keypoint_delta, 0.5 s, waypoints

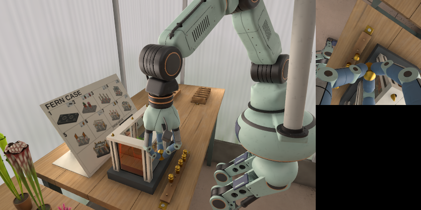R 3 332 404, 0 100 0, -92 0 39, 8, tips 0 -10 144, 11 7 145, -11 7 145. Base. Camera 504, -1 42 91, 100 2 0

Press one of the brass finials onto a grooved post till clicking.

R415440546536500488465500518t500534472i458477452m542475452
